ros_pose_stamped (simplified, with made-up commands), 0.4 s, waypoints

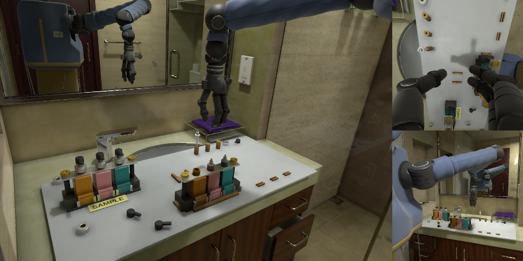R 816 -439 1034, -1 1 -100, -99 17 1, 48, tips 0 -36 177, 15 35 178, -15 34 179. Base. Camera 192 242 1348, 67 -65 -37, -68 -73 6
pose: {position: {x: 0.8160, y: -0.4387, z: 1.0340}, orientation: {x: 0.645, y: -0.764, z: -0.005, w: 0.002}}
gripper: {position: 0.0480}
thumb: {thumb_x: 0.0000, thumb_y: -0.0359, thumb_z: 0.1768}
index: {index_x: 0.0152, index_y: 0.0347, index_z: 0.1782}
middle: {middle_x: -0.0152, middle_y: 0.0345, middle_z: 0.1786}
base: {forward: 0.0000, left: 0.0000, turn_left: 0.000}

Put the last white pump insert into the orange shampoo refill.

pose: {position: {x: 0.9465, y: -0.4992, z: 0.9746}, orientation: {x: 0.592, y: -0.806, z: -0.001, w: -0.001}}
gripper: {position: 0.0483}
thumb: {thumb_x: 0.0000, thumb_y: -0.0365, thumb_z: 0.1767}
index: {index_x: 0.0152, index_y: 0.0348, index_z: 0.1781}
middle: {middle_x: -0.0152, middle_y: 0.0346, middle_z: 0.1785}
base: {forward: -0.0001, left: 0.0000, turn_left: 0.000}
